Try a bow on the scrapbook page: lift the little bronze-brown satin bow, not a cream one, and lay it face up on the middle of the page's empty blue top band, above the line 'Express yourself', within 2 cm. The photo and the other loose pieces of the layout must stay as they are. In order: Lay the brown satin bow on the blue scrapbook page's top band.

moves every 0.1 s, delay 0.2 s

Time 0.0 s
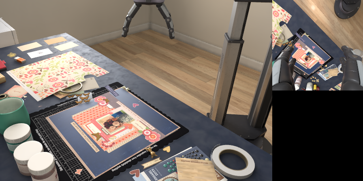C532 R509564443500600500599500489126t518426647i518574647m482574647r482426647e530502457

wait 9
R500500499
R500500494500499500500t500506500i500494500m500494500r500506500
R501500487499497500500t500512500i500489500m500489500r500511500
R501500476499494500500t500511500i500489500m500489500r500511500
R501500466498492500500t500509499i500490499m500490499r500510499
R501500456498490500500t500506500i500489500m500489500r500511500
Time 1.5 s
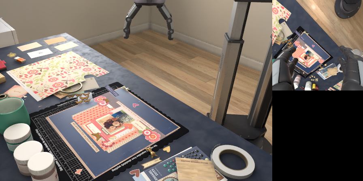C532 R509564440500600499600500492114t518435647i518565647m482565647r482435647e530502455

R502500451497488500500t500505500i500489500m500489500r500511500
R502500448497488500500t500506500i500488500m500488500r500512500
R502500448497488500500t500507500i500489498m500489498r500511498
R501500447497488499500t500508500i500489494m500489494r500511494
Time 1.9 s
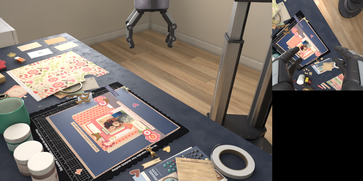C532 R510564421500600496600500507093t518443647i518552647m482552647r482448647e530502441

R502500447497488499500t500508500i500488488m500488488r500512488
R502499447497489499500t500508498i500488486m500488486r500512486
R502499447496489499500t500509494i500489490m500489490r500511490
R501500448497489499500t500509491i500490495m500490495r500510495
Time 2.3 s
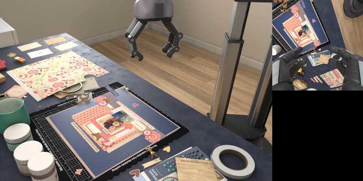C532 R510563399502600493597500524067t518453647i518536638m482536638r482464638e528502422

R501500450497490499500t500510487i500490498m500490498r500510498
R502500454497491499500t500511489i500494499m500494499r500506499
R502499463498493500500t500509494i500496500m500496500r500504500
R501499475498495500500t500507498i500498500m500498500r500502500
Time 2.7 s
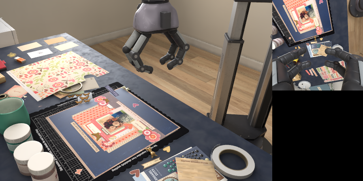C532 R511563377505599489592500538042t518466635i518524631m482524631r482476631e526502404

R501499484499497500500t500507499
R500499493t500504499i500498499m500498499r500502499
Rt500506497i500492496m500492496r500508496
Rt500500499i500499500m500499500r500501500
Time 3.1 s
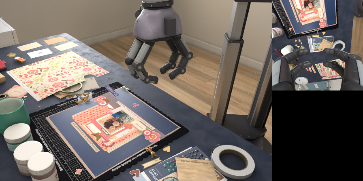C532 R511563367506599488590500544029t518476631i518521631m482521631r482479631e525502393

Rt500503499i500495498m500495498r500505498
Rt500500502i500504502m500504502r500496502
R500503500
R500507500e499508501
R500513500e499513501
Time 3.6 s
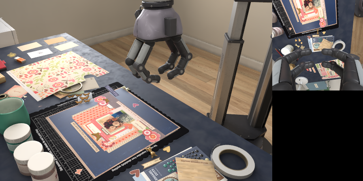C532 R511563367506599488590500544022t518479629i518517629m482517629r482483629e525502393

R500518500e499518501
R500523500e499521500
R500527500e499522499
R500530500e500523499
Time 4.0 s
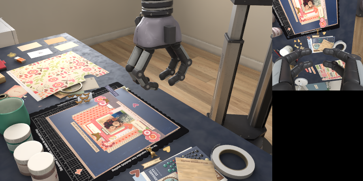C532 R511568367506599488590500544026t518479631i518521630m482521630r482479630e525507393

R500530500e499523499
R500529500499499499500e499523500
R500530500e499523500
R500530500e500523500
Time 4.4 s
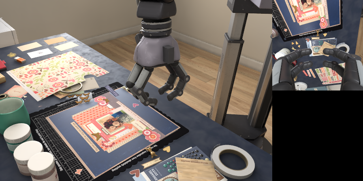C532 R511578367505599488590500544026t518479631i518521630m482521630r482479630e525517393

R500529500e500523500
R500529500e500523500
R500529500e500523500
R500530500e501523499
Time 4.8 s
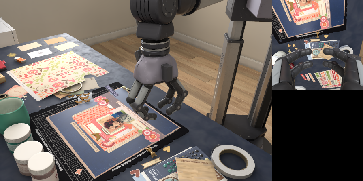C532 R511588367506599488589500545026t518479631i518521630m482521630r482479630e525527393

R500529500e500523500
R500530500e500523500
R500529500e500523500
R500529500e500523500
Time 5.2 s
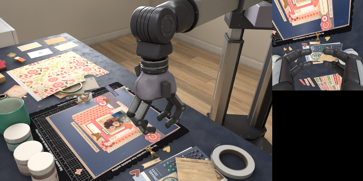C532 R511598367506599488589500545026t518479631i518521630m482521630r482479630e525537393

R500529500e500523500
R500530500e500523500
R500528500e500523500
R500525500e500523501
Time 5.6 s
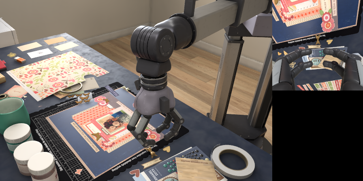C532 R511608367506599488589500545026t518479631i518521630m482521630r482479630e525547393

R500520500e500520501
R500512500e500513501
R500504500
hold
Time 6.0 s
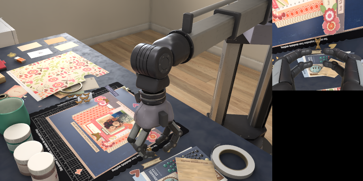C532 R511617367506599488589500545026t518479631i518521630m482521630r482479630e525556393

hold
hold
R500501503
R500501505500499501500
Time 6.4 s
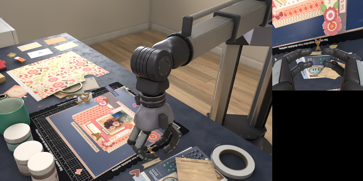C532 R511618367507599487589500545026t518479631i518521630m482521630r482479630e525557393

hold
hold
hold
hold
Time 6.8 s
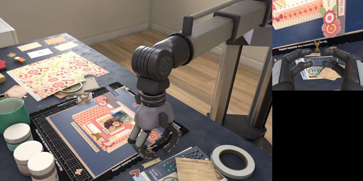C532 R511619369506599487589501546026t518479631i518521630m482521630r482479630e525558394

R500500500
R500501500
R500502500
R500503500
R500504500
R500505500
R500505500
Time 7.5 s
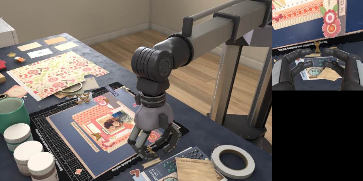C532 R511619369506599488589501546026t518479631i518521630m482521630r482479630e525558394

R500505500
R500505500
R500505500
R500505500
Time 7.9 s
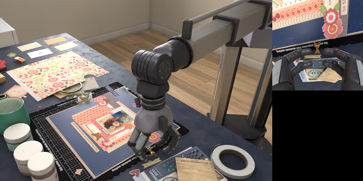C532 R511621369506599487589501546026t518479631i518521630m482521630r482479630e525560394

R500504500
R500504500
R500504500
R500499500e500499500
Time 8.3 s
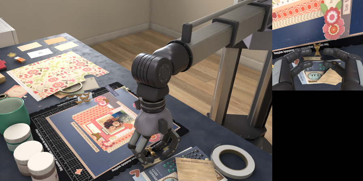C532 R511623369506599487589501546026t518479631i518521630m482521630r482479630e525562394

Ri500501502
hold
hold
hold
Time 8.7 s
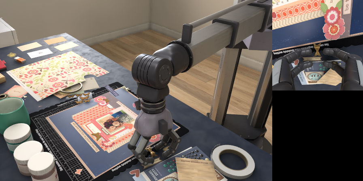C532 R511623369506599488589501546026t518479631i518521630m482521630r482479630e525562394

Rt500505500i500495500m500495500r500505500
hold
Rt500505500i500495500
Rt500503500i500495500m500495500r500505500
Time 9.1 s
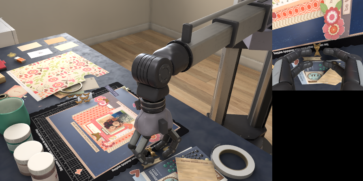C532 R511623369506599488589501546025t518480631i518521631m482520630r482480630e525562394

Rt500502500i500495500m500495500r500505500
Rt500503500i500495500m500495500r500505500
Rt500503500i500495500m500495500r500505500
Rt500504500i500495500m500495500r500505500
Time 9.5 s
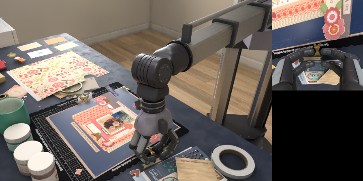C532 R511623369506599488589501546013t518485631i518514631m482514630r482486630e525562394

Rt500499499i500499499m500495500r500505500
Ri500500499m500495500r500505500
Rt500501499i500498499m500499500r500501500
Ri500497499m500500499r500500499
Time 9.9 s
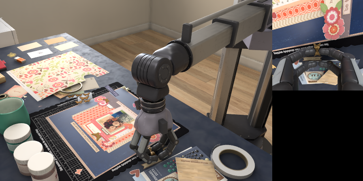C532 R511623369506599487589501546008t518487631i518511631m482508630r482492630e525562394

Rt500503500m500500499r500500499
Ri500497499m500499499r500501499
Rt500502499i500497499
hold
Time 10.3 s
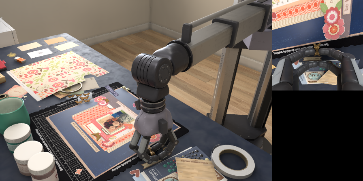C532 R511623369506599488589501546007t518487631i518510631m482507630r482493630e525562394

hold
hold
R500496500e500496500
R500488500e500488500
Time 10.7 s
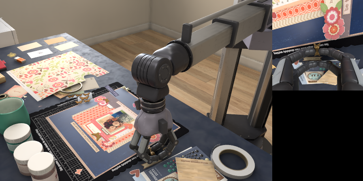C532 R511623369506599488589501546006t518488631i518510631m482507630r482493630e525562394

R500480500e500481500
R500478500e500478500
R500483500e500483500
R500491500e500491500
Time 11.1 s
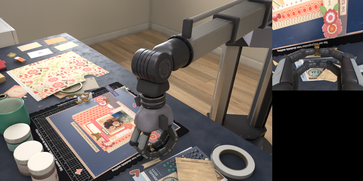C532 R511619369506599487589501546006t518488631i518510631m482507630r482493630e525558394

hold
hold
R494500501
R487500503
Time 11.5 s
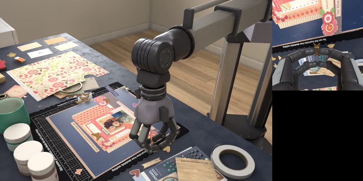C532 R511614369506599488589501546006t518488631i518510631m482507630r482493630e525553394

R476500506500501499500
R466500508
R457500509500501500500
R451500511500502500500
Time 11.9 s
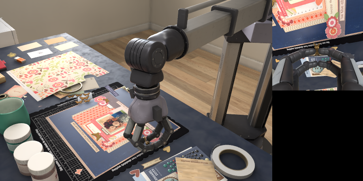C532 R506614370506599487589500545006t518488631i518510631m482507630r482493630e520553395

R449500512
R447500513500501500500
R448500512500501501500
R450500511
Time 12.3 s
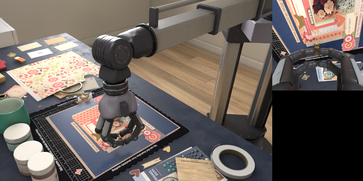C532 R487614375507599487590500544006t518488631i518510631m482507630r482493630e502553399

R455500511501501500500
R463500509501501500500
R474500506
R484500503
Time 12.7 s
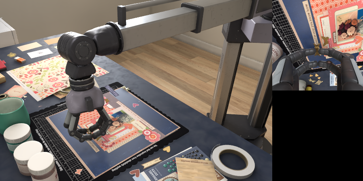C532 R466614379506599487590500543006t518488631i518510631m482507630r482493630e482553402

R493500501
hold
hold
R500500500
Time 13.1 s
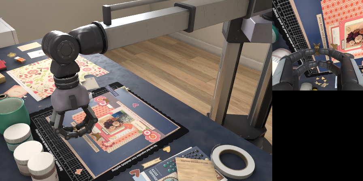C532 R458614381506599488591500542006t518488631i518510631m482507630r482493630e475553403

hold
R500505500e500505501
R500512500e500512501
R500518500e500518501
R500517500e500517501
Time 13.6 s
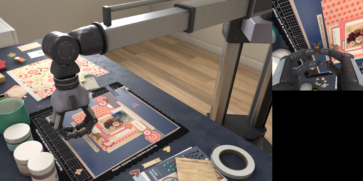C532 R458616381506599488591500542006t518488631i518510631m482507630r482493630e475554403

R500510500e500511501
hold
hold
hold
